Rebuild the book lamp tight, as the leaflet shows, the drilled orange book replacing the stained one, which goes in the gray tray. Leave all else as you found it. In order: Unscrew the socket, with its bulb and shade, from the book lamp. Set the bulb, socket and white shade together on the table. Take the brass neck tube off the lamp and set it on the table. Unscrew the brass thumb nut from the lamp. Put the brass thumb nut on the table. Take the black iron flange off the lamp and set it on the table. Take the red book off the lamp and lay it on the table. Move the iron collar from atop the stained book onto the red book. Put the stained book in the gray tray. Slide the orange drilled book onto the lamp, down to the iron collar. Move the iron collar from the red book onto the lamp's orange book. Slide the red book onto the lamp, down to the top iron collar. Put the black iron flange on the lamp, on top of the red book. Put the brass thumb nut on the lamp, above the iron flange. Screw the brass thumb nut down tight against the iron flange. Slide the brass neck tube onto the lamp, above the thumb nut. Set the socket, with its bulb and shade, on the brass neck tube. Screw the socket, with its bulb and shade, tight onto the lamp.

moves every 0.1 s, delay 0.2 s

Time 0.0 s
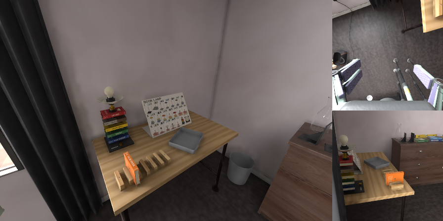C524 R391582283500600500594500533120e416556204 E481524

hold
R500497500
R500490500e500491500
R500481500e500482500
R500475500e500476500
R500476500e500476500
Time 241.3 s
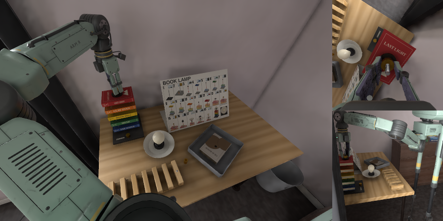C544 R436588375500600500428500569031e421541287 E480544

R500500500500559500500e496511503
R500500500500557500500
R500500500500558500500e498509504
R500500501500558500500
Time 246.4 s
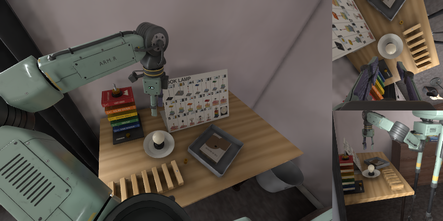C544 R490591340499600501491500400047e419544287 E480544

R543525473499484499500e513507524
R541526474500484499500e516512528
R538531475500486499500e517512528
R533537478500487499500
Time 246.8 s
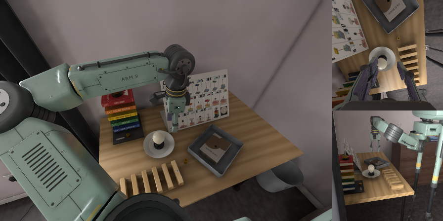C544 R507601329499600500514500401050e425548297 E480544

R526543483500490499500
R520548487500492499500
R513553492499495499500e512514517
R507552496
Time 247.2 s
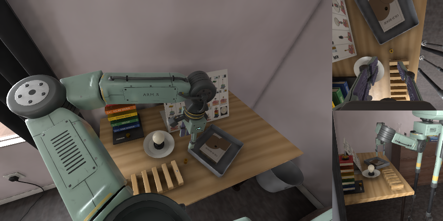C544 R520618320499600500530501405050e432552307 E480544

R502541499
R500529500
R500514500501500500500
R500506500
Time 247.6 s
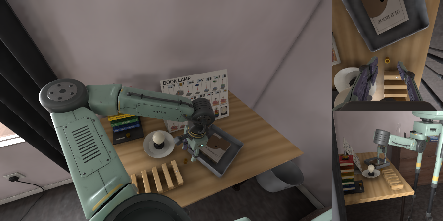C544 R522637319500600499534499406050e434558312 E480544

hold
hold
hold
hold
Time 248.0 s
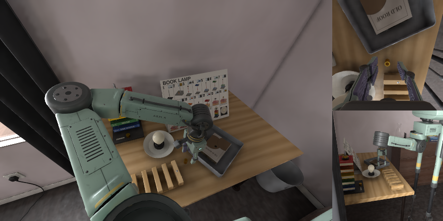C544 R522639319500600500534500406050e435559313 E480544

R495509498500500500495
R491518497500500500483
R491522497
R494522498500500500482e497508500
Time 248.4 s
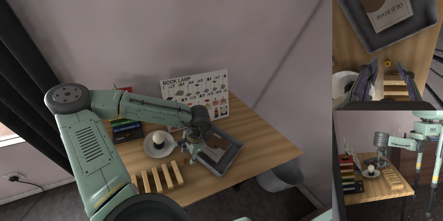C544 R521642318500600500534500406047e434560312 E480544

R497519498
R499515499
R500508500
hold
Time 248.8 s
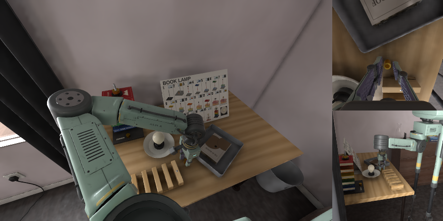C544 R519651317500600500534500406026e432565312 E480544

hold
R500500500500500500485
hold
hold
hold
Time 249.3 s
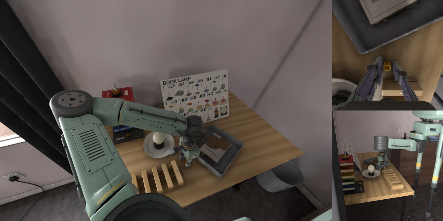C544 R519652318500600500534500406024e433565312 E480544

hold
hold
hold
hold
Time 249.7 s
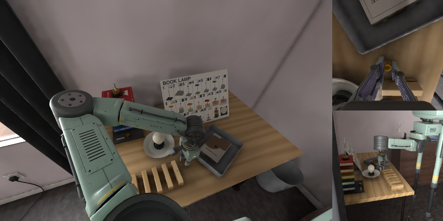C544 R519652318500600500534500406016e433565312 E480544

R500490500
R500479500
R500468500
R500459500e496477490
R500451500e497474488
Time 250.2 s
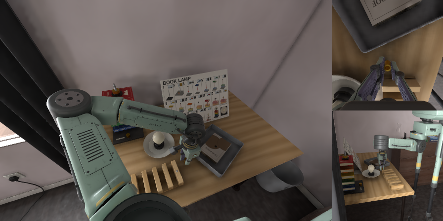C544 R519648317500600500534500406016e432563312 E480544

R499446501500499500500e495473485
R496444503500498500500e494480485
R491446506499497500500e490497489
R483450512499493500500e486503487
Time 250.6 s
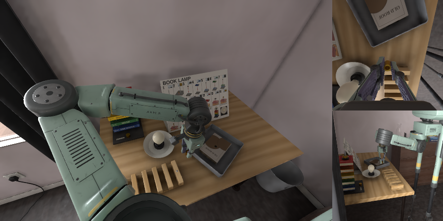C544 R519625318500600501535501406016e429551305 E480544

R474454518499490500500e484497480
R466462523499488500500
R462468526500486501500
R460471528500485501500
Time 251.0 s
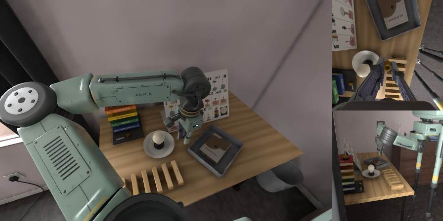C544 R511605323501600500544500410016e423551297 E480544

R459472529500484501500e489491478
R458473529500484500500e491492480
R458473529500484500500e494491483
R459474529500485501500e497490487
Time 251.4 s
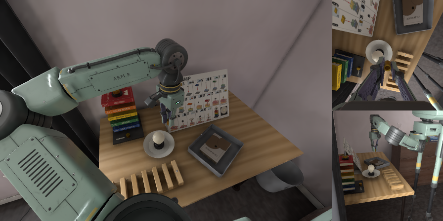C544 R496594333500600500560500420015e419549290 E480544

R459473529501485501500
R458473529501484501500
R459474528500484501500
R458475529500484501500e506488499
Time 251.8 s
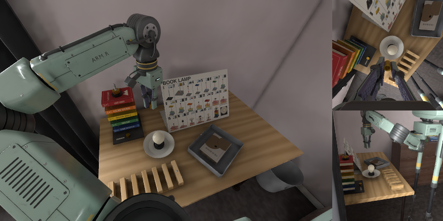C544 R477582346501600500578499437015e417545283 E480544

R458478530500484501500e507489502
R456483531501484501500e507492505
R454489532501484501500e507496509
R454495532501485501500e507499511
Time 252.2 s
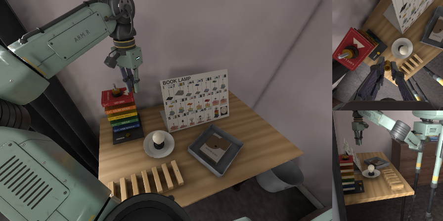C544 R462572357501600499589499454015e419542284 E480544

R456500531500485501500e508501514
R465505525500488501500e507503513
R476510518501492501500e503505509
R487513510501496501500e499506503
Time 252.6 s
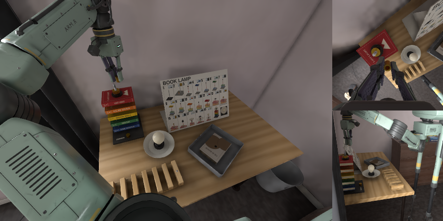C544 R443569369501600499597499475015e422541288 E480544

R495514504
R499510501
hold
hold
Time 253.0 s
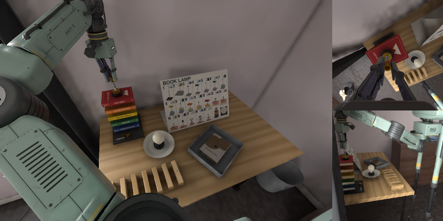C544 R436574374500600500598500482016e422544291 E480544

R500500500
hold
R500501500
R500502500
R500504500
R499505500
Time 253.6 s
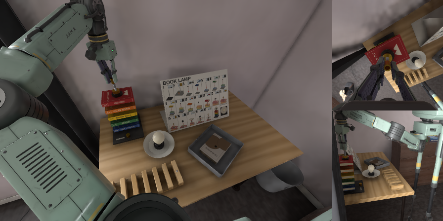C544 R436575374500600500598500482016e422544291 E480544

R500506500
R500506500
R500506500
R500506500
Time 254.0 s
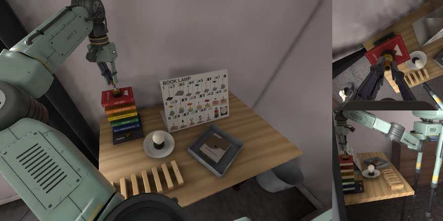C544 R436577374500600500598500482016e421545290 E480544

R500506500
R500506500
R500506500
R500506500
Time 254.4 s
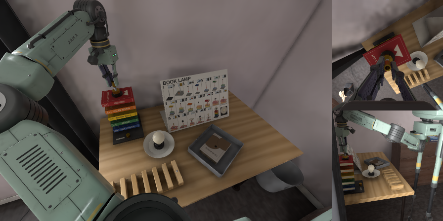C544 R436580374500600500598500482016e420546290 E480544

R499506500
R499505500
R500505500
R501506500
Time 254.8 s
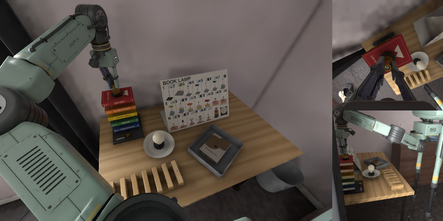C544 R436582374500600500598500482016e419548290 E480544

R501506500
hold
R500501500
hold
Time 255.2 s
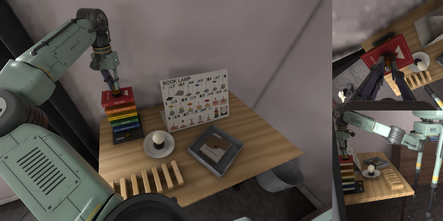C544 R436585374500600500598500482016e419549290 E480544

hold
R500500500500499500520
hold
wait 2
R500500500
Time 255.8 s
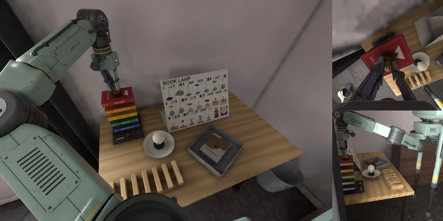C544 R436585374500600500599500483021e418549290 E480544

hold
hold
hold
R500491500e503492499
R502482499500500500504
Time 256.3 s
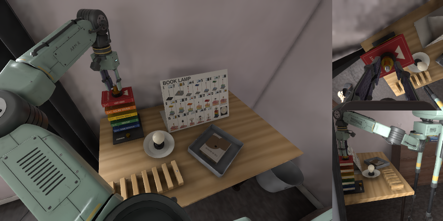C544 R436585374500600500599500483036e418549290 E480544

R510474493500495500500
R520474485500489500508
R531482476500483500500e500483485
R539494471500480500509e498484481
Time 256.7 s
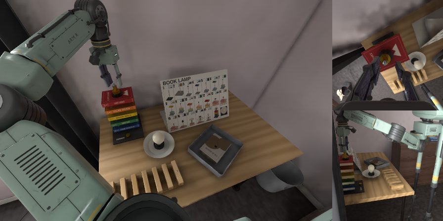C544 R439577372500600500599500488041e420546289 E480544

R541505470500478500500
R541511470500477500509
R540518471499476499500e493505492
R538523473499477499508e492510496
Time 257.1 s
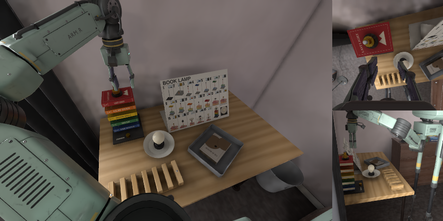C544 R454575361499600501599501517053e419539282 E480544

R535529475499478499500e492514499
R534533475500478499509e492516501
R533534476500478499500
R532535477500478499509e496511504
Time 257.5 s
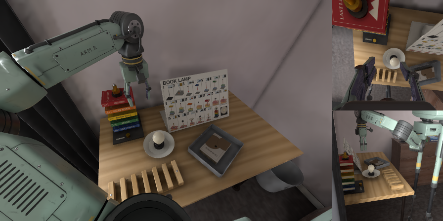C544 R470586350499600500588501548064e417541280 E480544

R528539480500481499500
R524544483499485499509e496519509
R516547489499490499500e496522510
R510547493500494499506
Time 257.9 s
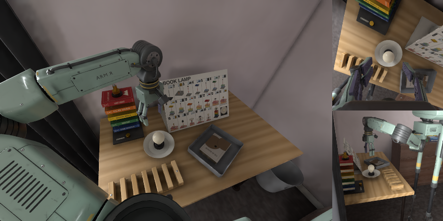C544 R482601341499600500570500571076e415546281 E480544

R504538497500497499500
R502527498
R500514500
hold
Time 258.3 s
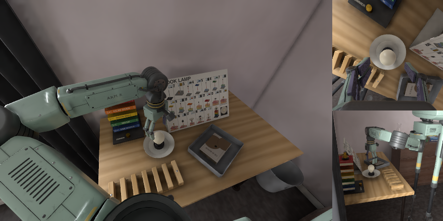C544 R486619338500600500564500577085e414554285 E480544

hold
hold
hold
R500510500500500500494
R501521500500500500485
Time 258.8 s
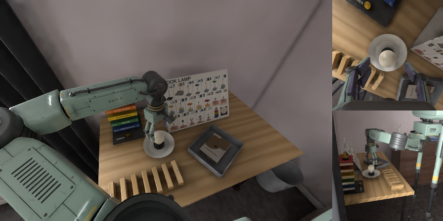C544 R486621338500600500564500577085e413556285 E480544

R501530500e500510505
R500531500501500500488
R500526500
R500518499
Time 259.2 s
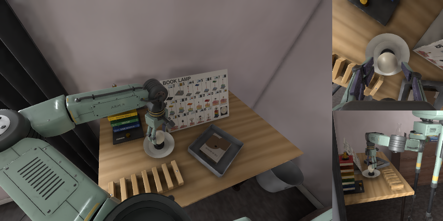C544 R486630338500600499564500577067e413559286 E480544

R501509500
hold
R500500500
R499500500500500500484
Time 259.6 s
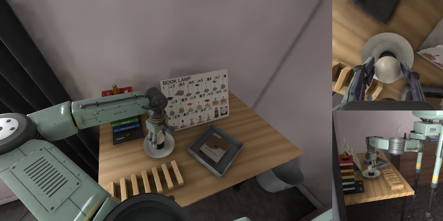C544 R486637338500600500564500577066e412563287 E480544

hold
hold
hold
hold
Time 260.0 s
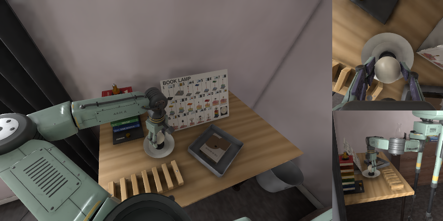C544 R486637338500600500564500577058e412563287 E480544

hold
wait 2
R500491500
R500480500
R500467500
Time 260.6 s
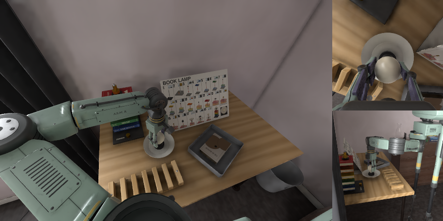C544 R486637338500600500564500577055e412563287 E480544

R500458500e504479495
R500450500e505475494
R500445500e506475494
R499444500e506477494
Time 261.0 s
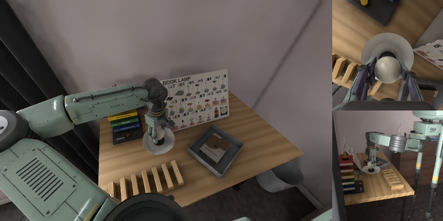C544 R486625338500600500564500576055e413558285 E480544

R499444501499499500500e507476495
R496445503500496500500e508476494
R492446506500492501500e508476493
R486446510500486501500e506485497
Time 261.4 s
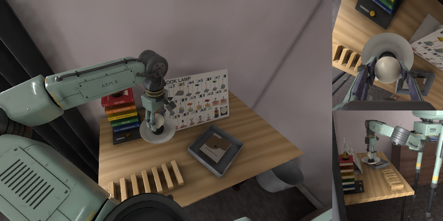C544 R486602338500600500564500577055e415548282 E480544

R482450513500481500500e505491501
R476455518500475500500
R470458522500470500500
R467463524500467500500
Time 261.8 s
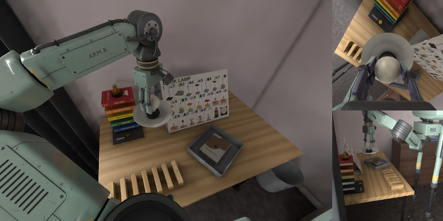C544 R480578343500600500545500589055e419539281 E480544

R465465525500465500500e509490503
R463468527500464501500e510492508
R462474528500463501500e512489508
R459481530501463501500e513488507
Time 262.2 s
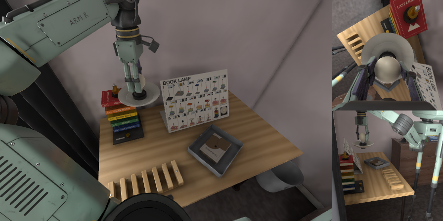C544 R466562353501600499498501600055e423533282 E480544

R456487531501462501500e514491511
R456494532501464501500e514496515
R459499530501467501500e512500518
R468504524501475501500e509503515
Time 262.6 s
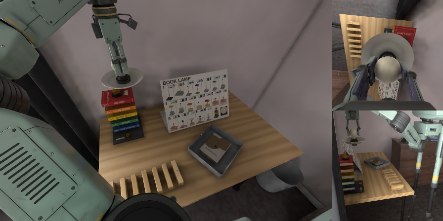C544 R451555364501600499453501588055e427530285 E480544

R478509516500483501500e504504510
R489513509500491501500
R495514504
R499510501500499501500
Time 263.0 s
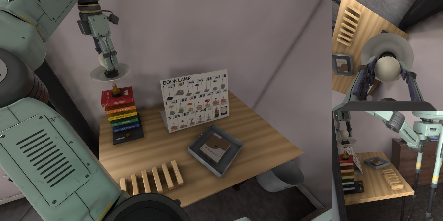C544 R437555373501600499424501565055e431531291 E480544

hold
hold
hold
R500500500
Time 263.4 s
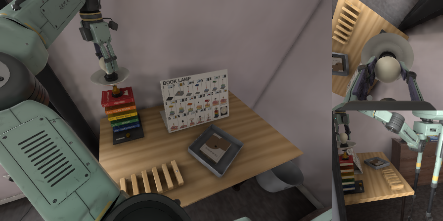C544 R436560374500600499421500561055e430533291 E480544

R500501500
R500502500501500500500
R500504500
R500505500
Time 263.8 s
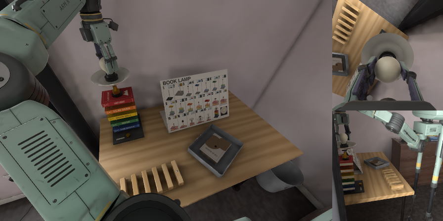C544 R436561374500600500421500562055e429533291 E480544

R500504500
hold
R500499500
hold
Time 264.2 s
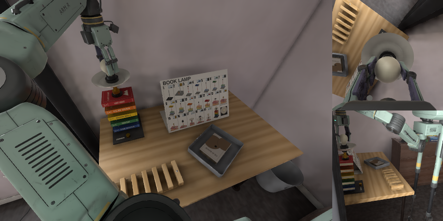C544 R436562374500600500421500562055e428534290 E480544

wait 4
R500499500500523500500
R500499501500546500500
R500499501500557500500e497509505
R500499500500558500500
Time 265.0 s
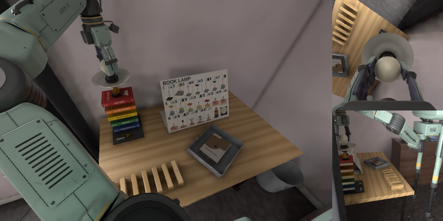C544 R436562374500600500428500570055e428534291 E480544

R500499500500557500500e498507504
R500499500500558500500
R500499500500558500500e499506504
R500499500500558500500
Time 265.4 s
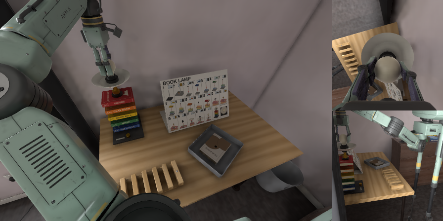C544 R436562374500600500502500600055e426538292 E480544

R500499500500557500500e500505504
R500499500500557500500
R500499500500557500500e500502502
R500499500500558500500e500499500
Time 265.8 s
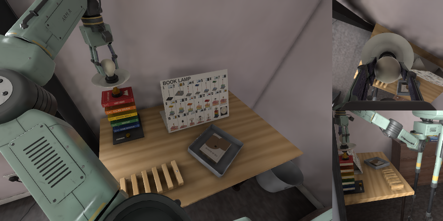C544 R436562374500600500576500565055e426541294 E480544

R501499500500558500500e501498499
R500499500500558500500e501499500
R500499500500558500500e501500500
R500499499500557500500e500500499
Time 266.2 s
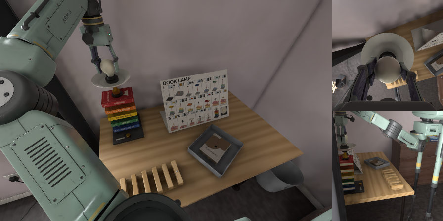C544 R436562375500600500599500490055e426542294 E480544

R500499499500558500500e500500499
R500499499500557500500e500499499
R500499500500558500500e501499500
R500499500500558500500e501499500
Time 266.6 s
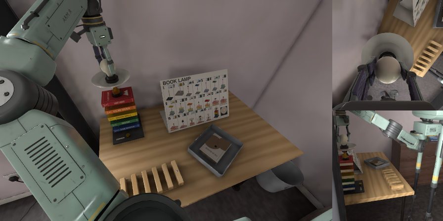C544 R436562374500600500551500414055e426542294 E480544

R500499500500558500500e500501500
R499499499500558500500e499501499
R499499499500557500500e500499499
R499499500500557500500e500500499
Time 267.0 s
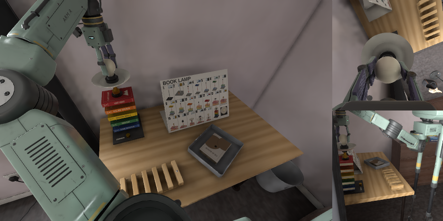C544 R436562374500600500471500404055e426542294 E480544

R499499500500557500500e500500500
R499499500500553500500e500500500
R499499500500535500500
R500499500500514500500
